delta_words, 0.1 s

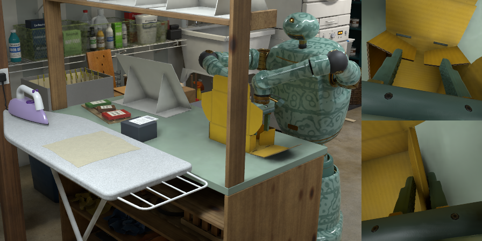R 177 756 2208, -39 89 -24, -64 -7 77, 21. L 329 710 2049, 0 100 2, -77 1 -64, 61. Base. Camera 1614, 0 31 95, 100 0 0

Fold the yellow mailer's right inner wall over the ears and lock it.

R left 6 down 2 away 6 tipaway 4 tipleft 3 close 10 L down 5 tipaway 0 close 1 B500500500
